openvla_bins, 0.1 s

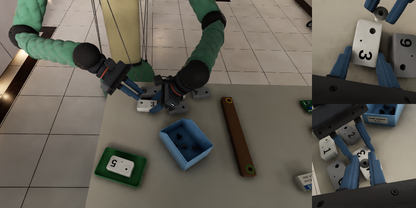R -63 -35 645, 78 58 25, -41 77 -49, 16. L -9 4 684, -60 45 66, 5 -80 59, 41. Camera 569, 4 -60 -80

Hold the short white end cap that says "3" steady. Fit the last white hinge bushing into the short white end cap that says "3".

130 130 131 124 127 126 0 128 128 128 128 128 128 3
